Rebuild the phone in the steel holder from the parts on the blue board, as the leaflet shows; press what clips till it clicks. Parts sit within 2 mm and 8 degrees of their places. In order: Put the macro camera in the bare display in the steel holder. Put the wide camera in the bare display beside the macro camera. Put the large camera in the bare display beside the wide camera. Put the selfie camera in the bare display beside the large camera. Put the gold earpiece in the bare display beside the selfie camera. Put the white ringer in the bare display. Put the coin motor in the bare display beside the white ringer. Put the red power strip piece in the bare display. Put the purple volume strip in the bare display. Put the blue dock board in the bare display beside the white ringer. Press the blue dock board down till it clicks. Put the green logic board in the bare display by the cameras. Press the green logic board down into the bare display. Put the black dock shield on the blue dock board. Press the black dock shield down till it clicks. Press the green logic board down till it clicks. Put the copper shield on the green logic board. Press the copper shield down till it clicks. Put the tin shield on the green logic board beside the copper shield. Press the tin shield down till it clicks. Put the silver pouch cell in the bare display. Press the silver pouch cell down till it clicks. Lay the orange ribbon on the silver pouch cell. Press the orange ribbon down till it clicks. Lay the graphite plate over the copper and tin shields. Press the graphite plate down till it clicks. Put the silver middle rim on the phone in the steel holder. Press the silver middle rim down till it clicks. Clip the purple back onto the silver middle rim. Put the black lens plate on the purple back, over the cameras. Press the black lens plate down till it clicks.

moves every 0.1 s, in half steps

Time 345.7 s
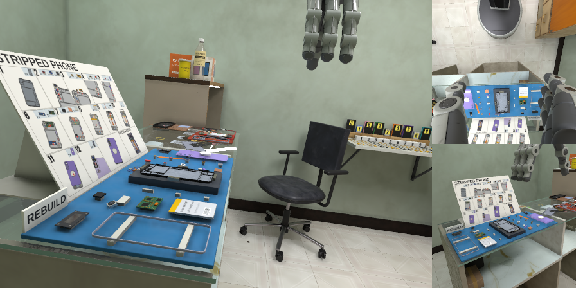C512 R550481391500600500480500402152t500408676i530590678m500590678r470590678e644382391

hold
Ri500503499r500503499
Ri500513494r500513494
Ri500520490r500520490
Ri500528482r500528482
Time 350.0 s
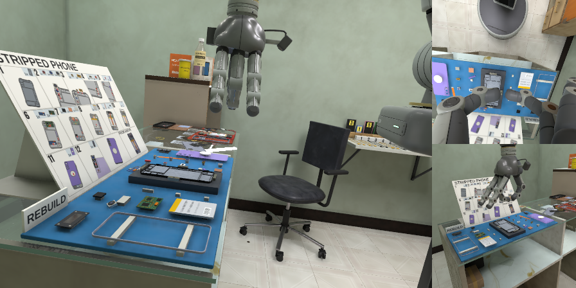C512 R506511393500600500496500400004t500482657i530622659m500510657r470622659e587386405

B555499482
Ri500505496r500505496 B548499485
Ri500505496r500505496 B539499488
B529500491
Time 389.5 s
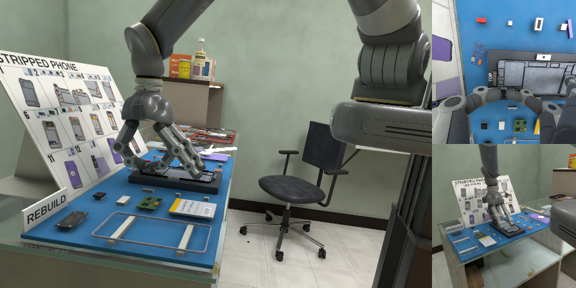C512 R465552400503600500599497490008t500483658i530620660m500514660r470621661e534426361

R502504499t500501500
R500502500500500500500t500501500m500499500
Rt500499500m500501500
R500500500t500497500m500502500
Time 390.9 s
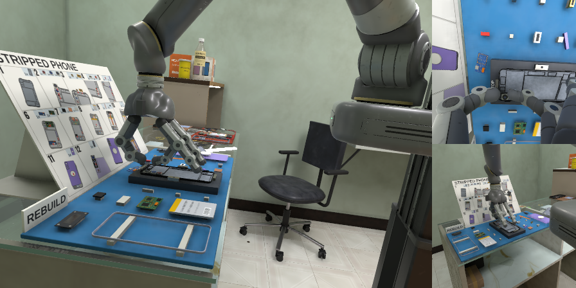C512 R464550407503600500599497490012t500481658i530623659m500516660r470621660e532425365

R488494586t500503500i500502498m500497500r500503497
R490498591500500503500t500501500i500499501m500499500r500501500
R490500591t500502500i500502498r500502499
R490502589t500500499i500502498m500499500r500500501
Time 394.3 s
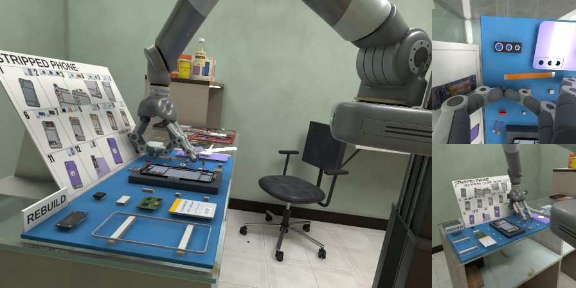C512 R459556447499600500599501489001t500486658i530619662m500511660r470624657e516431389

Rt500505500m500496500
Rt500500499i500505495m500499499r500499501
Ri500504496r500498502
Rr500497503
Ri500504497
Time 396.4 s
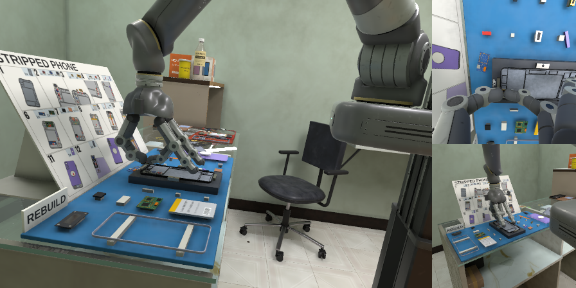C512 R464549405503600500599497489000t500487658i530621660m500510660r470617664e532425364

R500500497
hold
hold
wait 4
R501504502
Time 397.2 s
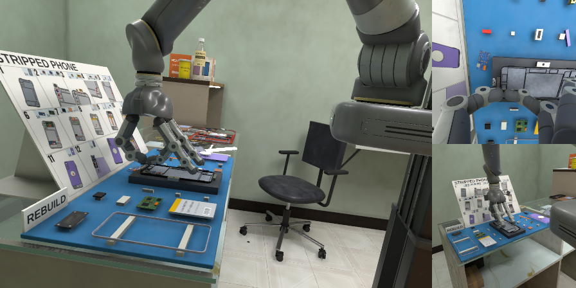C512 R464549404503600499599497489000t500487658i530621660m500510660r470617664e532425364

R501508502
R501510502502498499500
R501510502
R502508499
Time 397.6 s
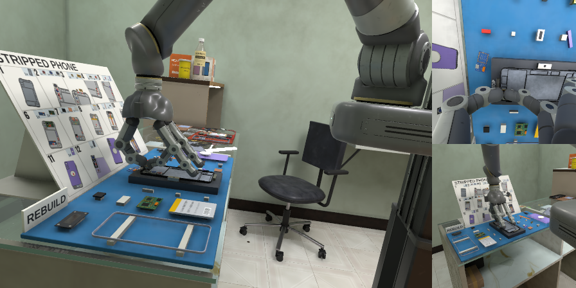C512 R464551404503600500599497490000t500487658i530621660m500510660r470617664e532426363

R500504500i500501499r500505496
Rr500502499
R500500500t500499500i500501500m500501500r500500501
Rt500497500m500502500r500498501
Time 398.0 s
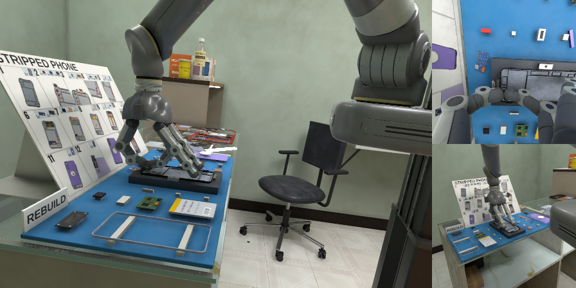C512 R464552404503600500599497490000t500487658i530620661m500510660r470619662e531426363

Ri500501499m500503500
Rm500502500
Rr500504497
hold
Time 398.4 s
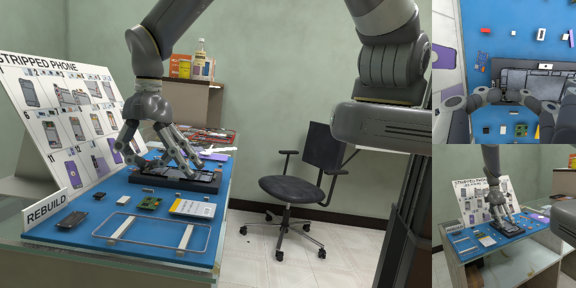C512 R464552404503600500599497490005t500484658i530621660m500513660r470613667e532426363

Rr500506496
hold
Rr500503498
R501500502
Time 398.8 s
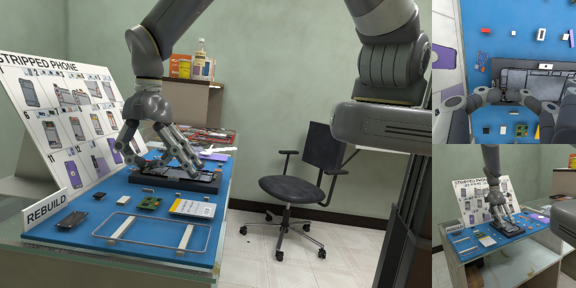C512 R464552404503600500599497490005t500484658i530621660m500513660r470617663e531426363

R504496505
R509492511
R523488528i500501499m500501500r500503497
R537488545i500503498r500506495e509478511
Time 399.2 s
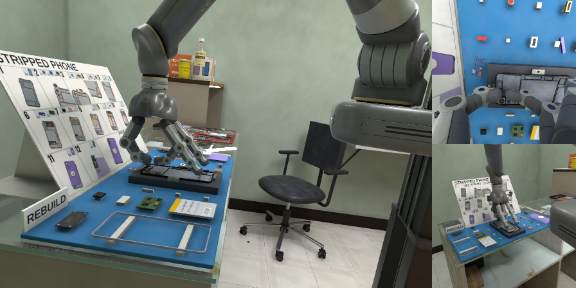C512 R467550408503600500599497490006t500484658i530621660m500513660r470615665e532424364

R550492560500500503500i500503497r500505495
R559496571500502503500r500505496
R564498577i500501499r500505496
R564500577501500502500i500505496
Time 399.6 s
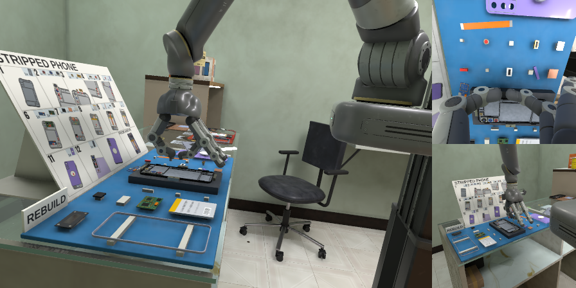C512 R479549422501600500599499490006t500484658i530620661m500514660r470619662e534417371

R561502574501500502500i500503497r500505496
R558502569i500503497r500504496
R550504560500500500500
R541504549
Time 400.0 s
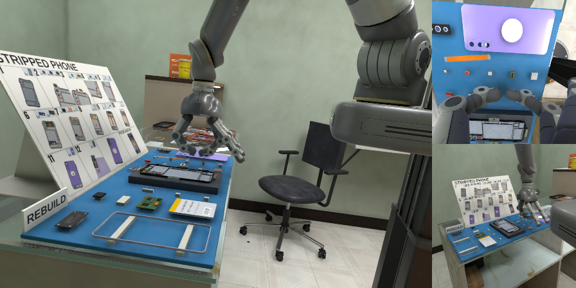C512 R492550439500600500599500490006t500484658i530624657m500514660r470624658e533412380

R531502537
R520500525
R512500514
R505502506
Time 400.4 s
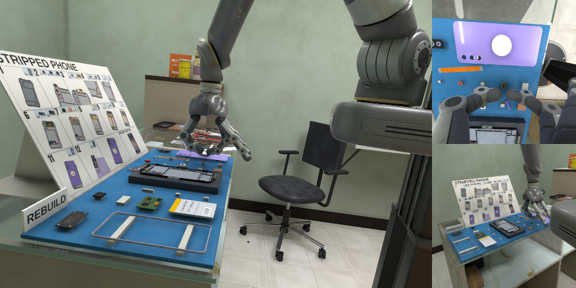C512 R496550443500600500599500490006t500484658i530624657m500514660r470624657e533411385

hold
R500500500
R500498500501500502500
hold
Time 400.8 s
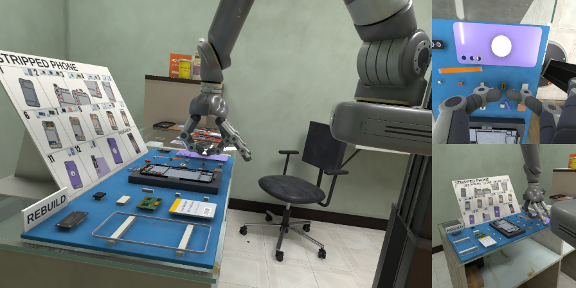C512 R496550444500600500599500490006t500484658i530624657m500514660r470624657e533411385

R500500500500500500500
hold
hold
hold
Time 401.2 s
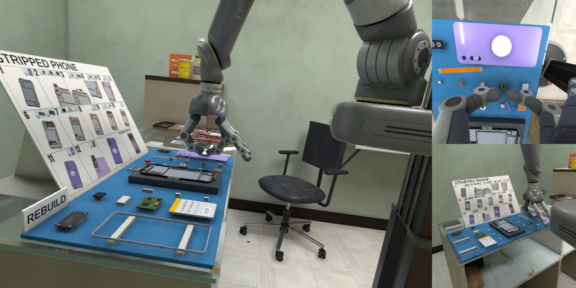C512 R496551444500600500599500490006t500484658i530624657m500514660r470624657e533411385

R500506500
R500512500
R500516500500502500500
R499516498
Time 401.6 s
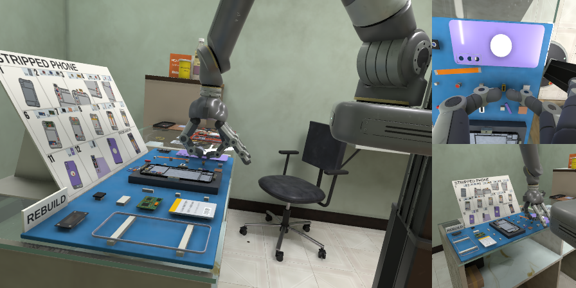C512 R496553443500600500599500489006t500484658i530624657m500514660r470624657e531412385

R499516498
R500514500
R500508500
R500504500
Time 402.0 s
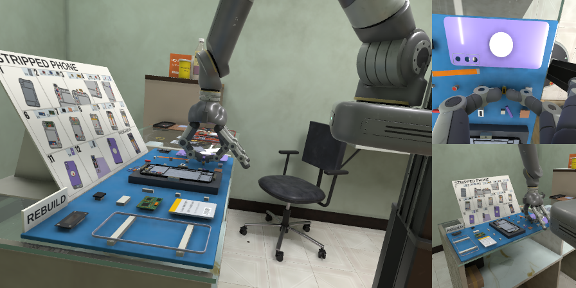C512 R496556443500600500599500489006t500484658i530624657m500514660r470624657e530414385

hold
hold
Rt500504500m500496500
Rt500505500m500495500
Rm500495500
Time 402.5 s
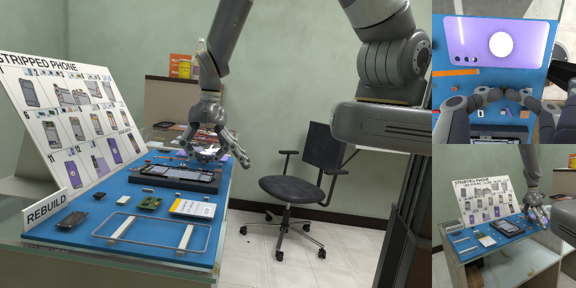C512 R496556443500600500599500489002t500486658i530624657m500511660r470624657e529414385

Rt500504500m500495500
Rt500500499i500499501m500499499r500499501
Ri500498502r500498502
Ri500497503r500497503
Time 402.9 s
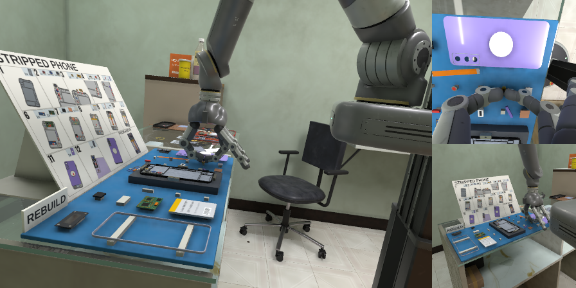C512 R496556443500600500599500489001t500487658i530624658m500511661r470623658e530414385

Ri500497503r500497503
hold
Ri500499500
R496494495m500499499r500500499
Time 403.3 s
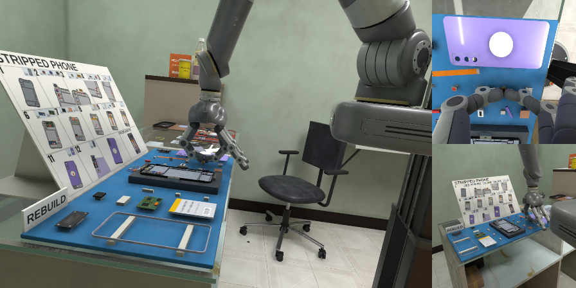C512 R496556443500600500599500489001t500486658i530620661m500511660r470621660e529414385

R490488488i500501499r500501499
R473480471499500498500r500500499
R455476452r500499501
R437478433500500497500
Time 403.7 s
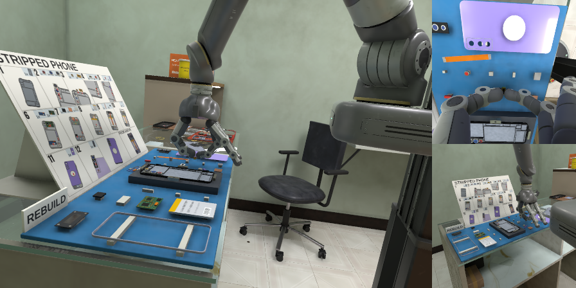C512 R490552437501600500599499489001t500486658i530619662m500511660r470621660e532414380

R426484421500500497500
R424490418500498497500
R429496424499498498500
R437500433
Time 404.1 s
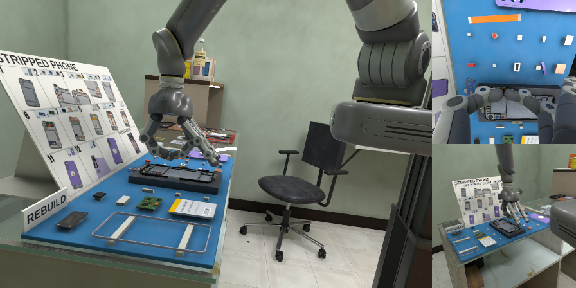C512 R472549418503600500599497490001t500486658i530619662m500511660r470620661e532420370

R448500444
R461500460500500500500
R475500474
R486500486
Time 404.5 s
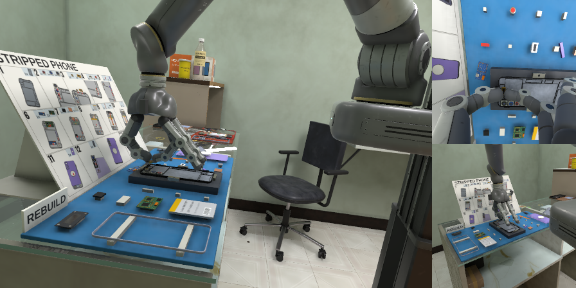C512 R465550409504600500599497490001t500486658i530619662m500511660r470620661e531425365

R493500495
R499500498498500501500
hold
hold
hold
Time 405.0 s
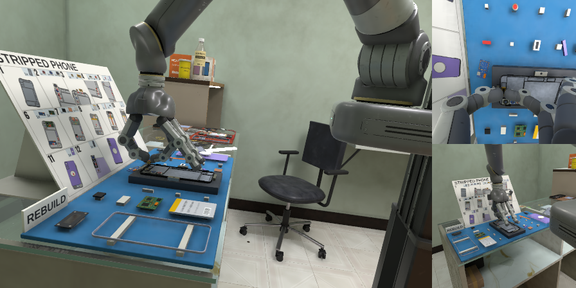C512 R464550409503600500599497490001t500486658i530619662m500511660r470620661e531425365

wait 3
R500502503
R501504504
R501508504
R501508502
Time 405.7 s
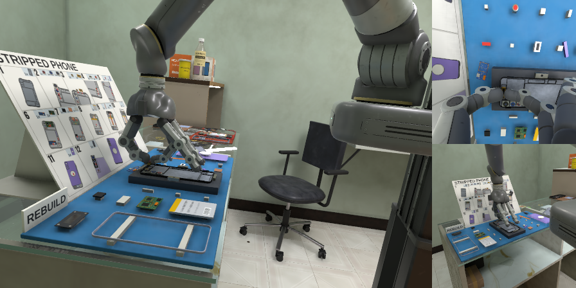C512 R464551409503600500599497490001t500486658i530619662m500511660r470620661e531425366

R501508502
R501506502
R500504500
R500502500i500502498
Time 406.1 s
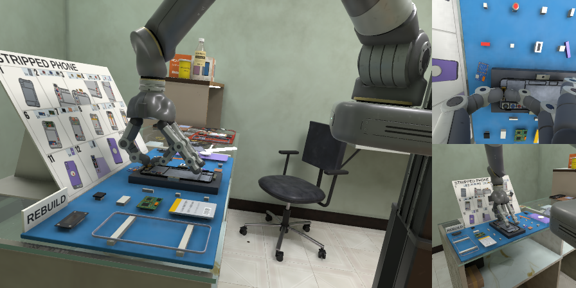C512 R464552410503600500599497490001t500486658i530619662m500511660r470620661e530426366

Ri500501499
Rt500499500i500501500m500501500
Rt500497500i500501499m500503500
hold
Rt500498500i500503497r500502498
